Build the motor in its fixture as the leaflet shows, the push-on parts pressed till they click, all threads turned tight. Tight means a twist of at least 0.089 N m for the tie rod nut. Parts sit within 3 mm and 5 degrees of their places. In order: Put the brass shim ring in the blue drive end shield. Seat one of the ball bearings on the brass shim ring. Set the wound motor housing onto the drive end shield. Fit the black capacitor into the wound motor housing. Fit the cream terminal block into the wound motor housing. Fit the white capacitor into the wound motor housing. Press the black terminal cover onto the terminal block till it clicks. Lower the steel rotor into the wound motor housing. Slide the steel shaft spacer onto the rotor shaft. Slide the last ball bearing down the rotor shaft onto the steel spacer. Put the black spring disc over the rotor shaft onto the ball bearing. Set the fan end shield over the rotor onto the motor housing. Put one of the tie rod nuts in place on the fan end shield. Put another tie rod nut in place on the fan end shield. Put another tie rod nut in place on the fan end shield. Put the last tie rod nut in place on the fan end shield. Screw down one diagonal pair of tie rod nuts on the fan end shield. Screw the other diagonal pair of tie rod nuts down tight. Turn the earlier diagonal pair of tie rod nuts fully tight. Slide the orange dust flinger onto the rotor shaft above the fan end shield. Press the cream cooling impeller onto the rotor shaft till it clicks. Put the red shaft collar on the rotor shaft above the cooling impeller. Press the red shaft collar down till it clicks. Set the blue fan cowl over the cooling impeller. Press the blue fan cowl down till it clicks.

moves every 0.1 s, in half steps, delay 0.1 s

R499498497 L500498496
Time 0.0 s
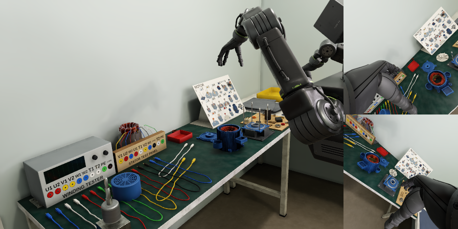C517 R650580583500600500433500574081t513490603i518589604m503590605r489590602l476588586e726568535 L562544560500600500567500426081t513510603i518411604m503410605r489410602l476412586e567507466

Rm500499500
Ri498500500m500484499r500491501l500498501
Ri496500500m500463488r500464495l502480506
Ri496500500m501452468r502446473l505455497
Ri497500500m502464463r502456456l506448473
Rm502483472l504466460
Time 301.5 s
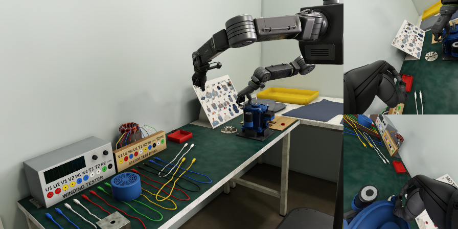C517 R591615632497600501401497511004t515527591i516549592m506538552r491536547l482535543e685566659 L531578588500600501510501400003t514473590i515452592m505462552r491465547l482465542e560509500

Rt500498500i500502500
Rt500498500i500502500
Rt500495500i500506500m500500501r500500501l500500501
Ri499507500m500499505r500498503l500499503
Rt500498500m500498506r500499503
Rm500499506r500498505l501498504
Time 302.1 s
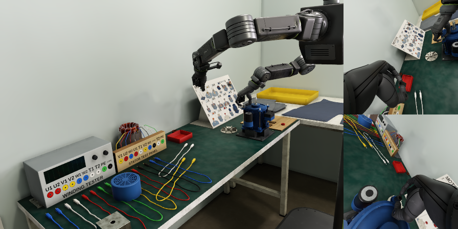C517 R591614632497600501401497511012t515522591i516555592m506538554r491536548l482535544e685566659 L531578588500600501510501401003t514473590i515452592m505462552r491465547l482465542e560509500

R504496500m500500505r500500503l500500503
R504472500r500500503
R504444502m500500503r500500502l500500501
R504422502l500500501
R506416505500498500500r500500501
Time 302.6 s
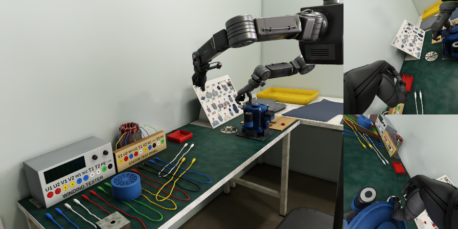C517 R591611632497600500401497511013t515522591i515558592m506537561r492535553l481534548e685565660 L531578588500600501510501400003t514473590i515452592m505462552r491465547l482465542e560509500

R516432521499494497500i499500500r500500501l500500501
R529456541499488497500
R548486566498482495500l501500501e550458549
R563508586498478495500e568454551
R572526598496478494500e580454546
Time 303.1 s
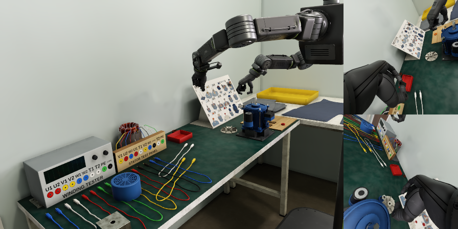C517 R595599638499600500400499505013t515522591i514558592m506536562r492534555l482533549e689559667 L531578588500600501510501401003t514473590i515452592m505462552r491465547l482465542e560509500

R577536602497480496500l500499501e581456535
R578542600497482496500
R580546597498486499500
R580550595498488499500
R581554593498488499500
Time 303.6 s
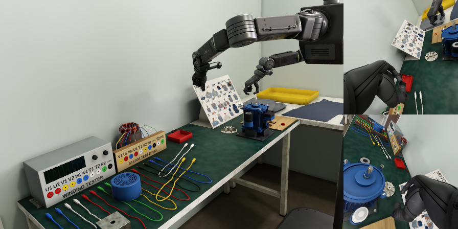C517 R610606659502600498400502491013t515522591i514558592m506536563r492534555l482533550e705550675 L531578588500600501510501401003t514473590i515452592m505462552r491465547l482465542e560508500

R582556591500490500500
R581558589500492500500
R583560585500494500500
R585562582502496501500
R587564578
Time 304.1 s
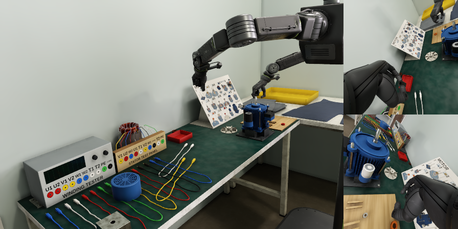C517 R627618678502600497401502484013t515522591i514558592m506536563r492534555l482533550e717546676 L531578588500600501510501400003t514473590i515452592m505462552r491465547l482465542e560508500

R588566574504500502500
R585574568504502502500
R579580561505502503500
R561584543
R540578526
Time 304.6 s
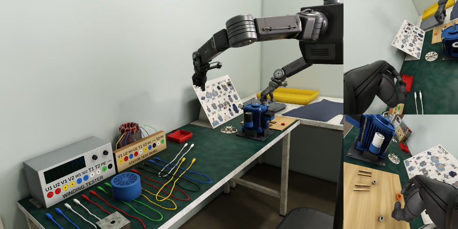C517 R645633694501600499401501484013t515522591i514558592m506536563r492534555l482533550e722549672 L531578588500600501510501401003t514473590i515452592m505462552r491465547l482465542e560508500

R522554511
R508528502
R503510499502500501500
hold
hold
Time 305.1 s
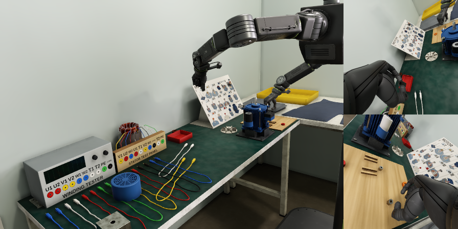C517 R650644698500600500401500484013t515522591i514558592m506536563r492534555l482533550e719556669 L531578588500600501510501400003t514473590i515452592m505462552r491465547l482465542e560508500

hold
R501498498
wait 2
R501518498
R501538498
R500548496500502500500
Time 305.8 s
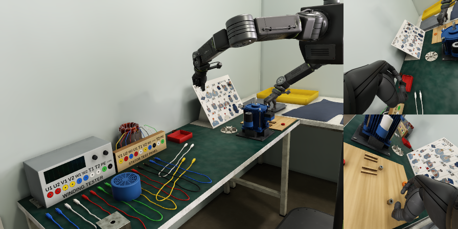C517 R649646698500600500401500484013t515522591i514558592m506536563r492534555l482533550e719556668 L531578588500600501510501400003t514473590i515452592m505462552r491465547l482465542e560508500

R502548496
R501540498
R501532498
R501520498
hold
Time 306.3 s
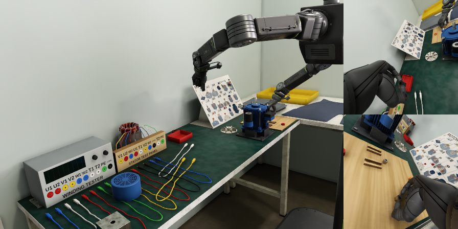C517 R649654697500600500401500485013t515522591i514558592m506536563r492534555l482533550e713563664 L531578588500600501510501400003t514473590i515452592m505462552r491465547l482465542e560508500

hold
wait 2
Rt500505500i501494500
hold
Ri501494500
Ri501494500
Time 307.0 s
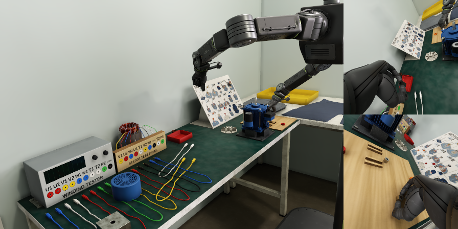C517 R649656697500600500401500485008t515525591i515554592m506536563r492534555l482533550e711564664 L531578588500600501510501401003t514473590i515452592m505462552r491465547l482465542e560508500

Ri501494500
Rt500501499i501494499
Rt500500498i500498498l501500499
Rt500504497i500497497m500500498r500500498l501500498
Rt501507496i501495496m500500497
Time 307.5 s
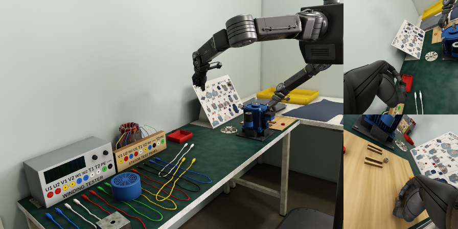C517 R649656697500600500401500485004t514525591i516548592m506536563r492534555l482533550e711564664 L531578588500600501510501400003t514473590i515452592m505462552r491465547l482465542e560508500

Rr500500498l501500498
R503494499t501507498i501493497m500500497r500500498l501500498
R503486499t501507498i501492497m500500497r500500498
R503476499r500500498l500500498e516480517
R501468498m500500497r500500498l500500498e522476519
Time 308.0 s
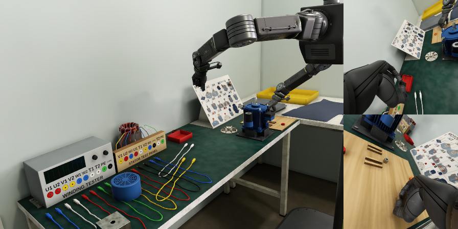C517 R649655697500600500401500485003t515526590i515548592m506536558r492534552l483533547e712563664 L531578588500600501510501400003t514473590i515452592m505462552r491465547l482465542e560508500

R498454495500496500500
R494436484500490500500t501508497m500500497r500500498l500500498
R488418465500478500500
R477410438500466500500
R471408414498458499500m500501499r500501498l500501499
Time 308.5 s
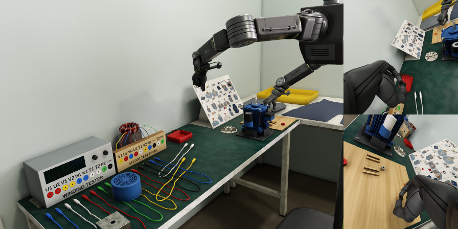C517 R648644695500600501402500480003t515526590i515548592m506536554r492534549l482533545e719556669 L531578588500600501510501400003t514473590i515452592m505462552r491465547l482465542e560509500

R465410398499456502500
R463414393499456502500
R462414390499456502500e497468519
R463416389500456500500
R463418389500454500500
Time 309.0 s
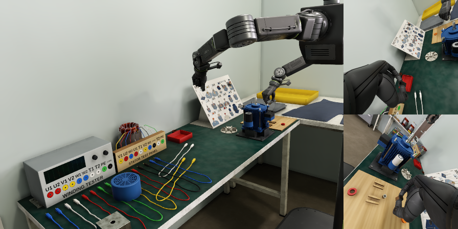C517 R641626675499600501413500451004t515526590i515548592m506537553r492535548l482534544e724547673 L531578588500600501510501400003t514473590i515452592m505462552r491465547l482465542e560509500

R463420389500454500500
R461420388498454499500
R461420389498454499500
R458418390496454498500
R457426397498456499500
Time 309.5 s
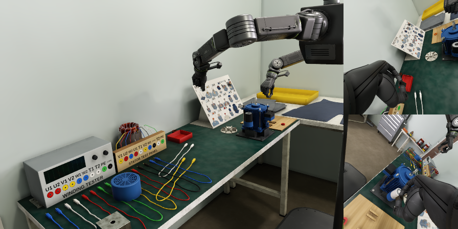C517 R633609652499600501433501426004t515526590i515548592m506537553r492535548l482534544e718544676 L531578588500600501510501400003t514473590i515452592m505462552r491465547l482465542e560508500

R458442408498462499500
R467476431498470499500
R481518457498480499500
R493554479e472524489
R500572491
